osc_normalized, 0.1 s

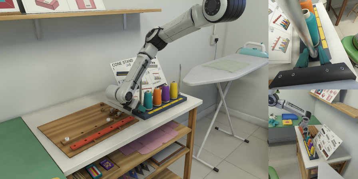R 710 -97 847, -27 -72 -64, -94 35 0, 36. Base. Camera 218 852 1396, 45 -81 -38, -88 -48 -2

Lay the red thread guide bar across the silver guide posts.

[0.007, 0.021, 0.021, 0.000, 0.000, 0.000, 0.12, 0.000, 0.000, 0.000]
